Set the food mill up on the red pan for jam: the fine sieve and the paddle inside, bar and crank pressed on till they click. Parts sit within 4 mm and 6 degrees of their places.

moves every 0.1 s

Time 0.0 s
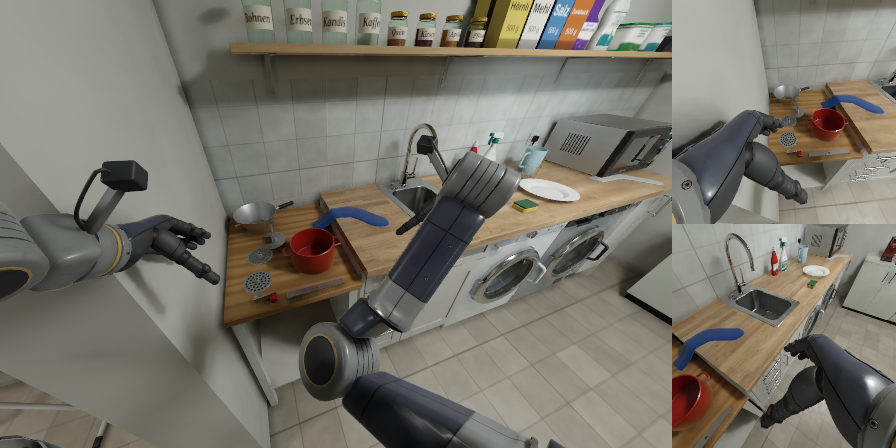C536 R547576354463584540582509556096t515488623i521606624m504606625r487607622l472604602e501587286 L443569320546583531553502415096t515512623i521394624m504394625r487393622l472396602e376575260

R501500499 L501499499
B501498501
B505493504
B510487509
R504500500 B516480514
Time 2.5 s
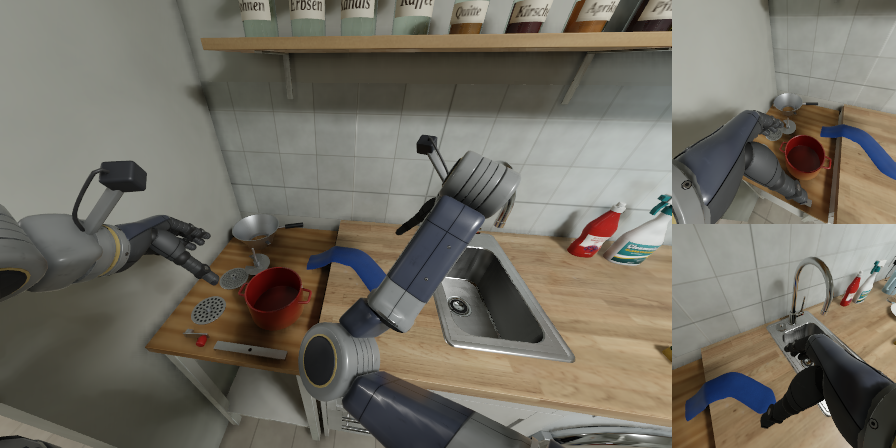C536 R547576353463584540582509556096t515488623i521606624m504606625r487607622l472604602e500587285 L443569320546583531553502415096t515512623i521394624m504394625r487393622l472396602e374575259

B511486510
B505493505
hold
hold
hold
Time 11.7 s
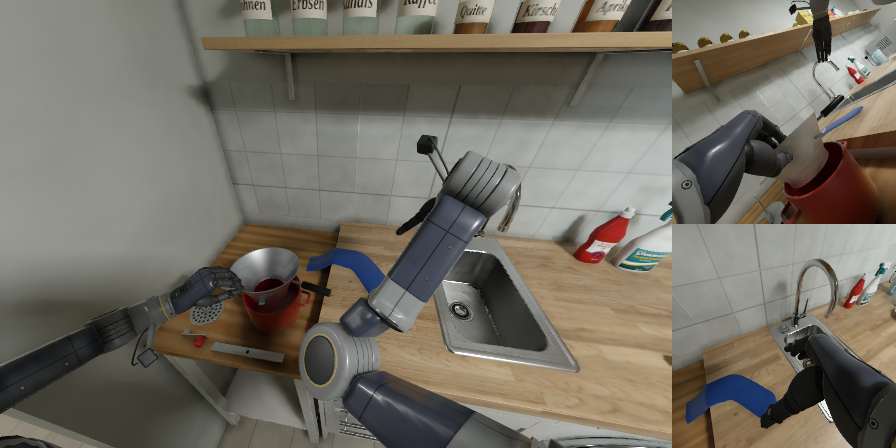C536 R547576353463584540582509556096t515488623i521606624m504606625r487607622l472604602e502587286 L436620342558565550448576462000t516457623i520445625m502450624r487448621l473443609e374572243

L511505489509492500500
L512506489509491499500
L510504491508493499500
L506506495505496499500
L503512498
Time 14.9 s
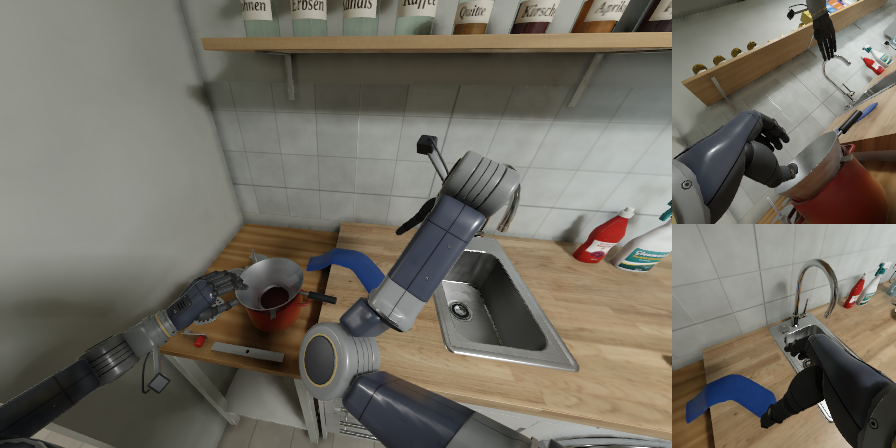C536 R547576354463584540582509556096t515488623i521606624m504606625r487607622l472604602e501587286 L438619337550557565452581465035t515480626i520425627m504435622r487433620l473429609e376582229

Lt500531499i495470499m502525461r502528467l506529480
Lt501528497i496474496m502516459r503524453l506531462
Li497486496m501505474r502510460l503518460
Lm500501490r501502480
Lt500503499m500500495l500500489
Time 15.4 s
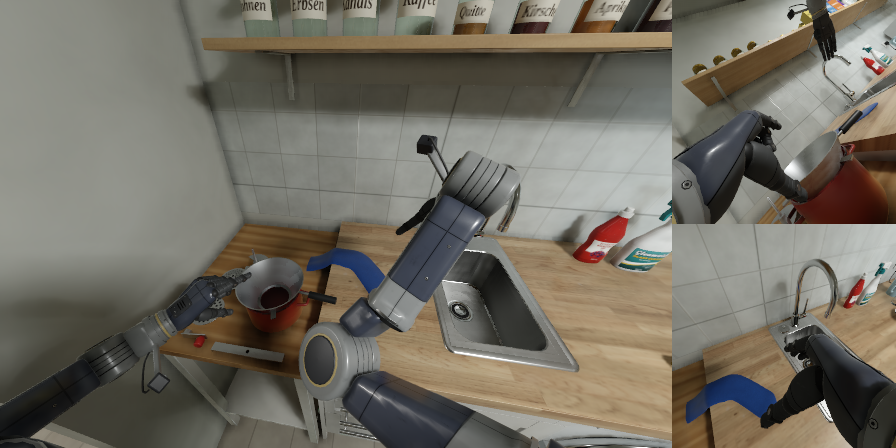C536 R547576354463584540582509556096t515488623i521606624m504606625r487607622l472604602e501587286 L438619337550557565452581465071t515511623i515395624m506456578r490461569l478461565e376582229

Lr500500498l501500498
Lt500496501i500504501r500499497l501500495
L499501502499498500500t500486501i500515501
L496503506497495500500t500484500i500517498
L493505512494491499500t500487497i500514494l500500499
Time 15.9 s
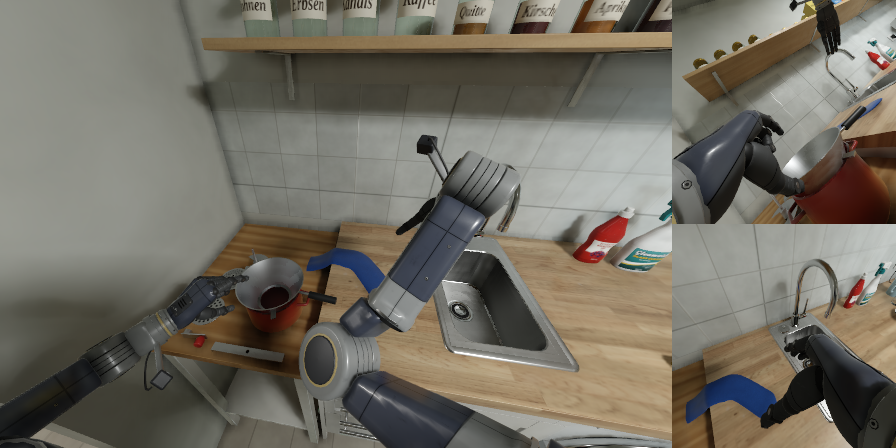C536 R547576354463584540582509556096t515488623i521606624m504606625r487607622l472604602e501587286 L436620339547559565454580460050t515498624i515411624m506456575r490460566l479461559e376583229

L491507516491488499500t500490492i501513483
L489509518490486499500t501488484i501511485
L488509519490485499500t500490486i501510490
L489509519490485499500t500489490i500503497
L489509519489485499500t499496496i500504500
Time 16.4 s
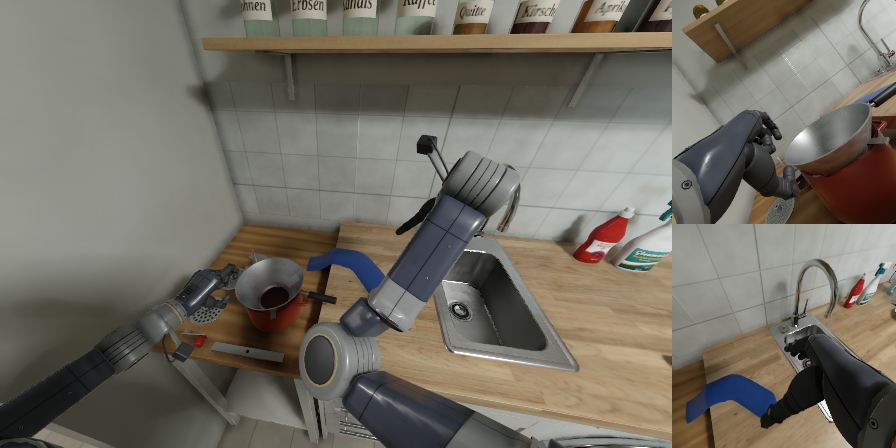C536 R547576354463584540582509556096t515488623i521606624m504606625r487607622l472604602e501587286 L430625349533570564468572438028t516483608i516425608m506456575r490460566l479461559e377586232

L489509519489484498500t500498498
L488509519490484498500t500499499i500502499
L489509519490485499500t501491498i501508497m500501498r500500498l500500499
L488508519489485499500t501497500i500501500m500501500r499500500l500499500
L489508519489484499500t501495499i501507498m500500498r500500499l500500499
